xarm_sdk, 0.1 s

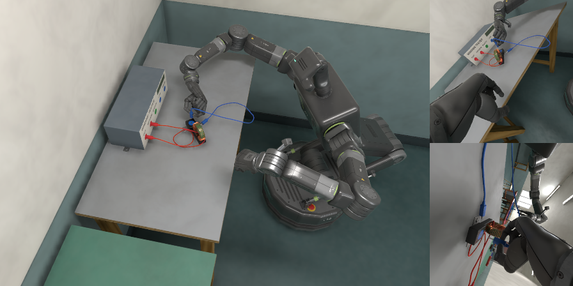R 663 -95 898, 63 64 -43, -73 68 -6, 2, tips 18 34 106, 19 57 108, 7 45 63, -10 43 56, -22 41 51. L 520 237 941, -9 -6 -99, -54 84 0, 12, tips 15 -28 124, 15 -66 126, 6 -44 74, -10 -40 66, -21 -39 60. Base. Camera 826 852 2056, -16 -55 -82, -96 27 1
right.set_servo_cartesian([663.1, -95.4, 898.2, -172.4, 64.3, -125.9])
right.set_gripper_position(15)
right.move_thumb(18.2, 34.2, 106.4)
right.move_index(18.7, 56.9, 108.2)
right.move_middle(6.7, 44.9, 62.6)
right.move_ring(-9.8, 42.7, 56.0)
right.move_little(-21.7, 41.4, 51.3)
left.set_servo_cartesian([519.9, 236.7, 940.8, -179.8, -6.0, -147.6])
left.set_gripper_position(107)
left.move_thumb(14.7, -27.8, 124.2)
left.move_index(15.0, -66.2, 125.7)
left.move_middle(6.1, -43.7, 74.1)
left.move_ring(-9.6, -39.9, 65.8)
left.move_little(-21.4, -39.0, 59.8)
base.move(0.0, 0.0, 0.0)

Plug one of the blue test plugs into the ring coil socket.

right.set_servo_cartesian([666.0, -93.7, 886.8, -173.1, 64.7, -126.7])
right.set_gripper_position(0)
right.move_thumb(20.2, 53.8, 93.7)
right.move_index(22.5, 38.1, 95.2)
right.move_middle(6.7, 44.9, 62.5)
right.move_ring(-10.0, 42.1, 56.2)
right.move_little(-21.0, 40.5, 51.9)
left.set_servo_cartesian([519.5, 236.6, 941.1, -179.8, -6.0, -147.6])
left.set_gripper_position(105)
left.move_thumb(14.8, -27.9, 124.2)
left.move_index(15.1, -65.8, 125.6)
left.move_middle(6.0, -43.8, 74.3)
left.move_ring(-9.7, -39.8, 65.8)
left.move_little(-21.4, -39.5, 59.2)
base.move(0.0, -0.1, 0.0)
